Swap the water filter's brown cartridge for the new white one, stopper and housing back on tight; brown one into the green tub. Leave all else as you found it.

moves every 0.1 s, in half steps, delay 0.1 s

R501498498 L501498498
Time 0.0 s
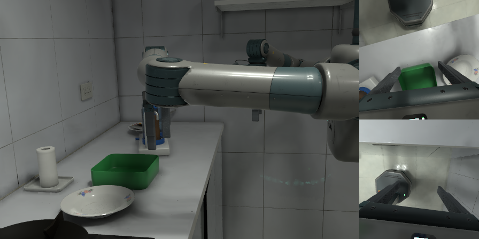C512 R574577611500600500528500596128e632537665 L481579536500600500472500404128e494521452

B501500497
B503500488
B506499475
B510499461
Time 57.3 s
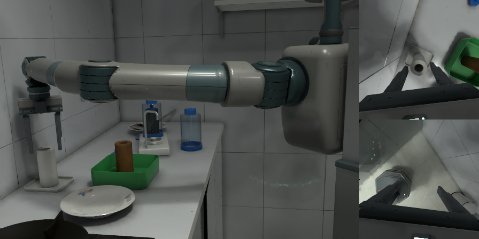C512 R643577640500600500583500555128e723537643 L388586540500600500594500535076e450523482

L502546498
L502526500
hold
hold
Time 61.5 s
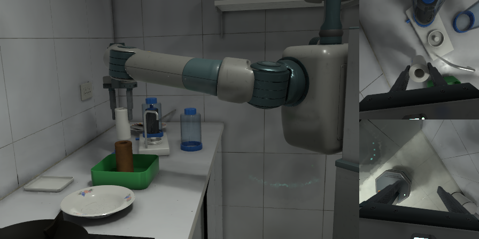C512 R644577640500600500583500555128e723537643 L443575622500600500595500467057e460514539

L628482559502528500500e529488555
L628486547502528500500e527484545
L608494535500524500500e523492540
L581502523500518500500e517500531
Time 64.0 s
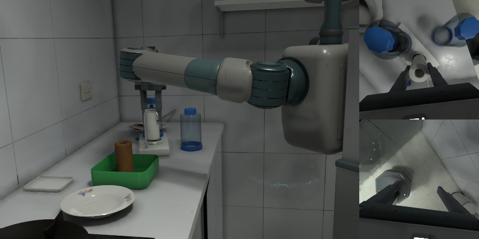C512 R644577640500600500583500555128e724537643 L468581632501600500586500449057e464516547

L499534496
L499540496
L499540496
L499540496
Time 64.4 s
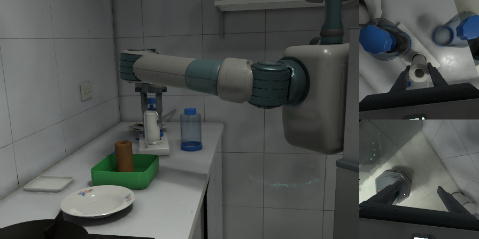C512 R644577640500600500583500555128e723537643 L468583633500600500586500449057e464518547

hold
hold
L499528496500500500500
hold
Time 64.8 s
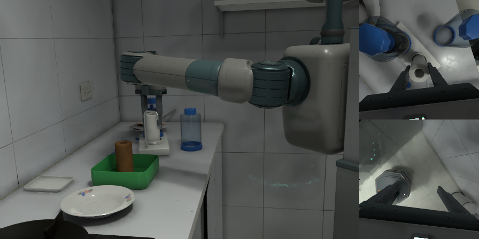C512 R644577640500600500583500555128e723537643 L468585633500600500586500449057e464519548

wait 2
L499520496
L499510496
L499502496
L499496496
L499494496
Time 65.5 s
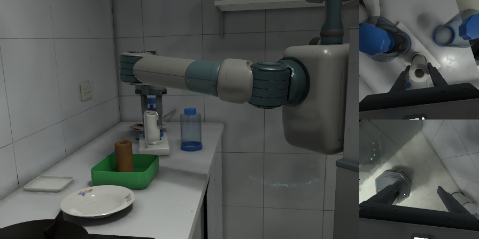C512 R644577640500600500583500555128e723538643 L468585633500600500586500449057e464519547

hold
hold
hold
L499494496500500500515
hold
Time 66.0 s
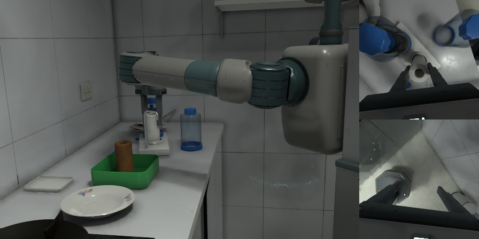C512 R644577640500600500583500555128e724537643 L468585633500600500586500449057e464519547

hold
hold
L502490498500498500500e505488505
L502472498
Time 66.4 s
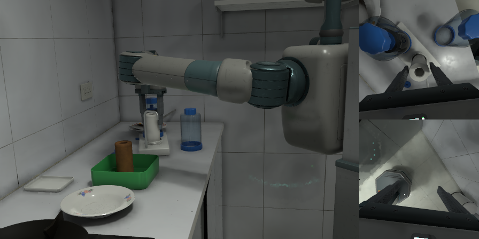C512 R644577640500600500583500555128e723537643 L468584632500600500586500450072e464518547

L500442498500494500497
L497410495500490500500
L483390489500488500491
L463384480500484500500
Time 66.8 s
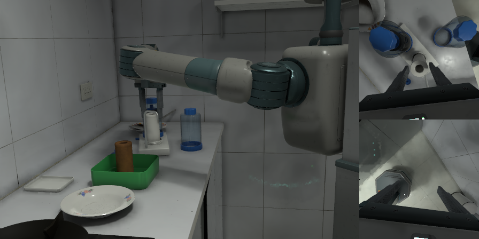C512 R644577640500600500583500555128e723538643 L467573632500600500588500453061e465512547

L435398466500484500494
L409428451500482500500e490468474
L393472442500482500496e481490461
L388516441500482500500e476510458
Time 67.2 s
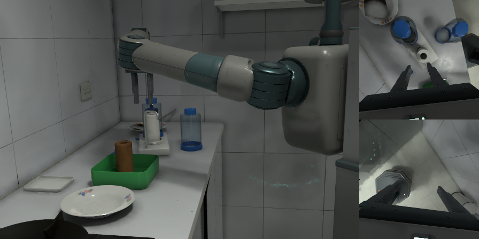C512 R644577640500600500583500555128e723538643 L458561628500600500592500460050e465507544

L397560445500482500500
L414592454500484500500
L430612463500484500497
L441624468500484502500
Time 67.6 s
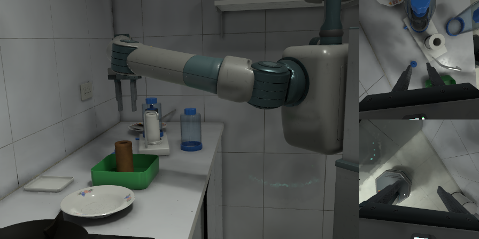C512 R644577640500600500583500555128e723537643 L443569620501600500595499469047e460510538

L449628473500484502500
L453626474500484502500e488562492
L460614478500486500500
L469592482500490500500
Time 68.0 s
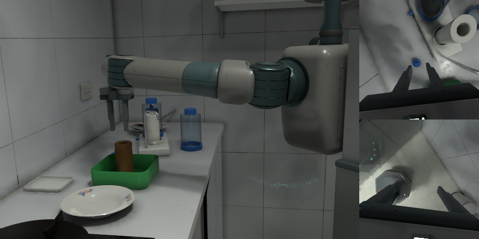C512 R643577640500600500583500555128e724537643 L435589616500600500597500477048e457520534

L480562486500492500500
L490534492
hold
hold
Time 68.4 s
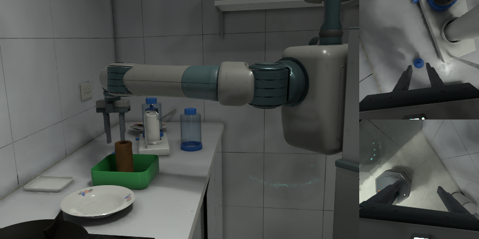C512 R643577640500600500583500555128e723537643 L431599614501600500598499481048e457526533

hold
L500498498
hold
L500504498500500500485
L502516498
L501532496500500500491
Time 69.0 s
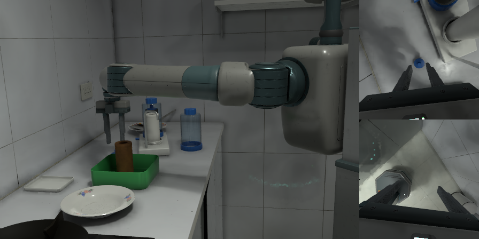C512 R643577640500600500583500555128e723537643 L431600614500600500598500481032e457527533

L501544496
L501546496
L500540498
L502528498
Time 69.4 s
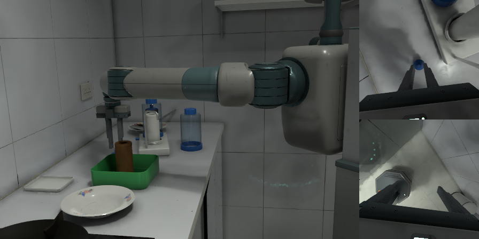C512 R643577640500600500583500555128e723537643 L431606614500600499598499481030e457530534

L502516498
hold
hold
L500498498500500502470
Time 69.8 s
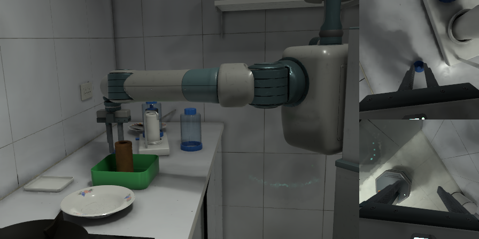C512 R643577640500600500583500555128e723537643 L431609614500600500598499481030e457532534

hold
hold
hold
hold
